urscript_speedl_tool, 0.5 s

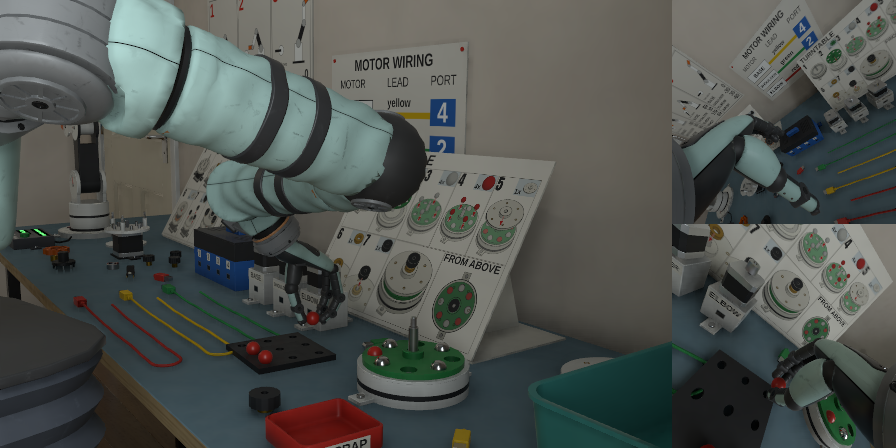R -32 281 967, 0 100 1, 94 0 35, 13, tips 12 25 104, 20 49 105, 5 52 105. L -339 -25 1177, 0 100 -1, -64 -1 -76, 81, tips 13 10 103, 18 -89 104, 3 -90 105. Base. Camera 339, 0 16 99, 100 0 0

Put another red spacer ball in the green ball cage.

speedl(in_tool([-0.241, 0.012, -0.032, 0.00, 0.00, 0.03]), a=5) # right
rq_move(255) # right
set_thumb([0.000, 0.000, 0.000]) # right
set_index([0.002, -0.002, 0.000]) # right
set_middle([0.000, 0.000, 0.000]) # right
speedl(in_tool([0.001, 0.000, 0.000, 0.00, 0.00, 0.00]), a=5) # left
rq_move(0) # left
set_thumb([0.000, 0.000, 0.000]) # left
set_index([0.000, 0.000, 0.000]) # left
set_middle([0.000, 0.000, 0.000]) # left
set_base([0.000, 0.000, 0.000])
